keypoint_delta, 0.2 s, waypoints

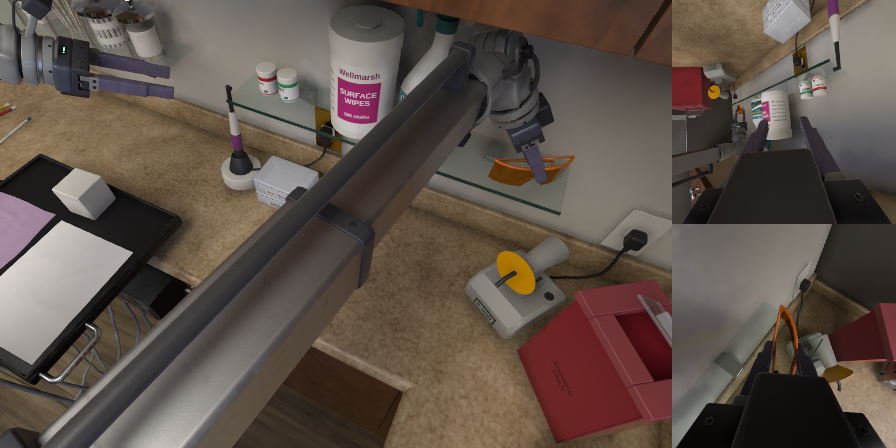R 331 454 454, 57 82 4, 6 0 -100, 31. L -270 359 542, 85 42 32, -34 -1 94, 46. Camera 747, 0 81 59, 100 -1 0

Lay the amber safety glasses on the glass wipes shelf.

R500505501500500494499500505 L500505500
